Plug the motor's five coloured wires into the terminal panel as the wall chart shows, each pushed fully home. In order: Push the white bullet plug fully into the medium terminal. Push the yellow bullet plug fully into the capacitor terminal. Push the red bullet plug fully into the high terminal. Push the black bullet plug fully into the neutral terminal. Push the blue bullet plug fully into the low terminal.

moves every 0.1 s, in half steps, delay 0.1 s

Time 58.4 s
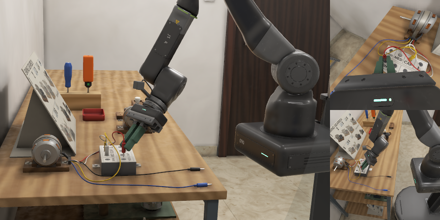C513 R478601568448570452432500574009e524466599

R502510499500500498500
R504512499
R502514499
R502516499
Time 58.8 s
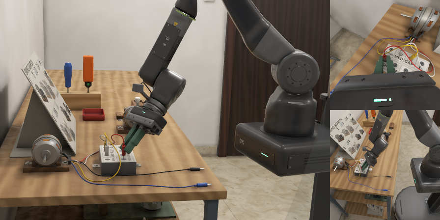C513 R478603568448571452433500574009e522468600

R502520499
R502520499
R502522499
R502516499
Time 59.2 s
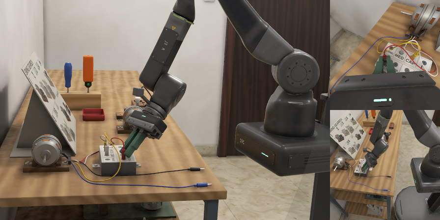C513 R478605568447570452432500574009e520470601

R502510499
R502504499
R502502499
R502498499
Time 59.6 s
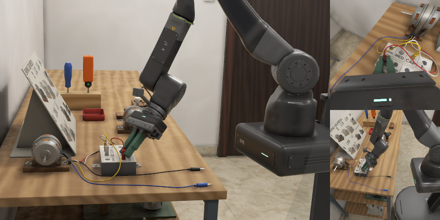C513 R478605568448570452432500574009e520470601

hold
hold
R504498499500500500513
hold
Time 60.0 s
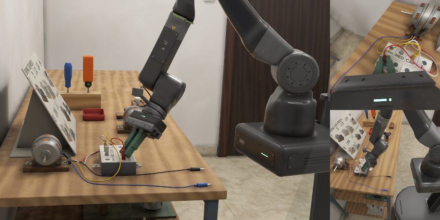C513 R478605568448571452433500574009e520470600

hold
R502498500
hold
hold
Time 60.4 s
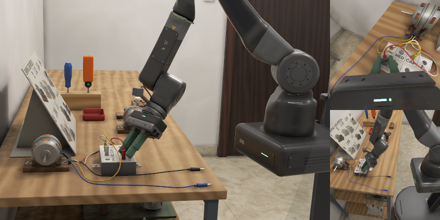C513 R478605568448571452432500574022e520470600

hold
R509492504499500494508
R517484508499502487500
R520482509500504484500
R522486509501506480500
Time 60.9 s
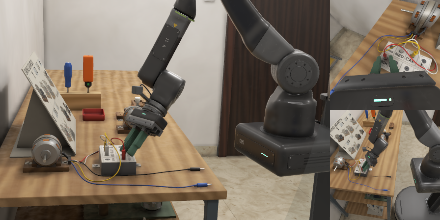C513 R480603570452574452433505574030e525466598

R522486509501506478500
R522486509501506478500
R525488508502504476500
R529490507504504474500
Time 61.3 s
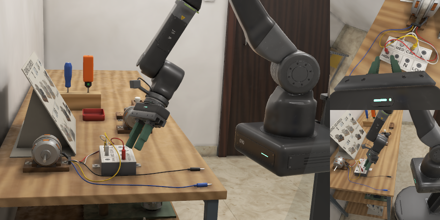C513 R485601572464581454438516577030e530461594

R531490507504506474500
R535492508505506472500
R539492507508504467500
R543494508510504465500
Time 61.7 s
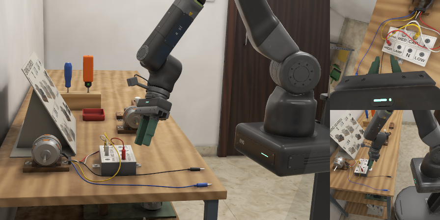C513 R491599573477587457444524579030e534458591

R544496506511504464500
R546498507513504464500
R546500507515504464500
R546500505517504465500
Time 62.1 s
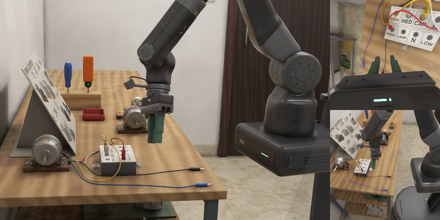C513 R501598575504594466455532583030e536457586

R546502505517504465500
R546504505519504465500
R542508504521504466500
R540508504522504468500
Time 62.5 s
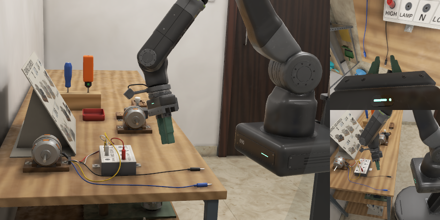C513 R511599576528594478466531589030e533460581

R540510504524504469500
R541512502524504469500
R539514501523506471500
R536516503525506473500
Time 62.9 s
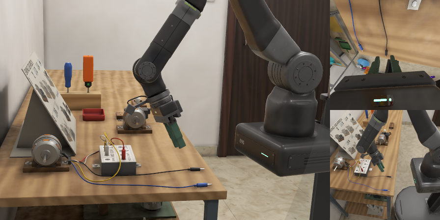C513 R519601577549587493476521595030e527466574

R534518502527506474500
R533522500527508474500
R529530499524508479500
R526536502518506484500
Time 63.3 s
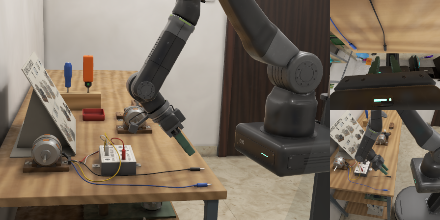C513 R526606577565575506484506599030e519476567

R516530502
R506518499503500497500
R504508501
R502502500
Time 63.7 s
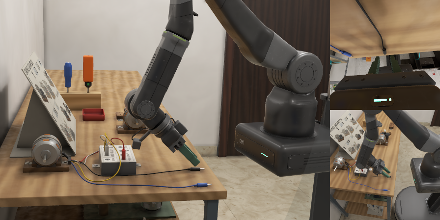C513 R529611577570571510486500599030e516481564

hold
hold
R502512500
R504522501500498502500
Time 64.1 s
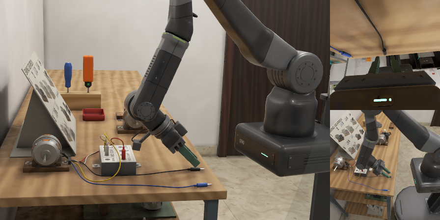C513 R529613577570571510486500599030e515483564

R504520501
R502514500
hold
hold
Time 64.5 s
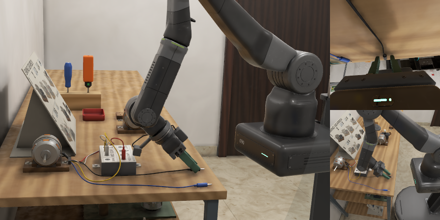C513 R529616577570571511485500599030e513485563

R502498500500500500470
hold
hold
hold
hold
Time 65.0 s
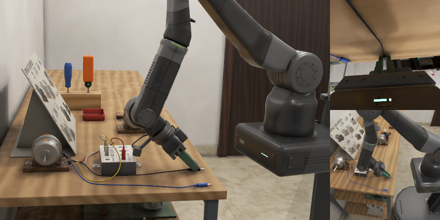C513 R529616577570571511485500599009e513485563

hold
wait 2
R500488502495500505500
R498476501489498510500
R495466503483496519500
